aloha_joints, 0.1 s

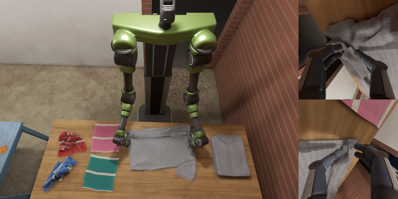R joints 15 7 65 20 -75 141, 393 -277 827, -57 6 -82, -75 -44 49, 30, tips 0 -24 145, 12 23 146, -12 23 146. L joints 15 10 63 19 -78 136, 405 293 837, -58 -1 -82, 71 -50 -50, 30, tips 0 24 145, 12 -23 146, -12 -23 147. Torso joints 814. Base. Camera 752 -91 2293, -46 1 -89, 1 100 0
[0.265, 0.170, 1.097, 0.331, -1.355, 2.379, 0.23, 0.000, 0.024, 0.145, 0.012, -0.023, 0.146, -0.012, -0.023, 0.147, 0.254, 0.124, 1.128, 0.347, -1.305, 2.454, 0.23, 0.000, -0.024, 0.145, 0.012, 0.023, 0.146, -0.012, 0.023, 0.146, 0.814, 0.000, 0.000, 0.000]

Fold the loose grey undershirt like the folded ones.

[0.263, 0.143, 1.230, 0.359, -1.347, 2.370, 0.23, 0.000, 0.024, 0.146, 0.012, -0.023, 0.146, -0.012, -0.024, 0.146, 0.260, 0.089, 1.272, 0.382, -1.304, 2.446, 0.23, 0.000, -0.024, 0.146, 0.012, 0.023, 0.147, -0.012, 0.022, 0.146, 0.814, 0.000, 0.000, 0.000]
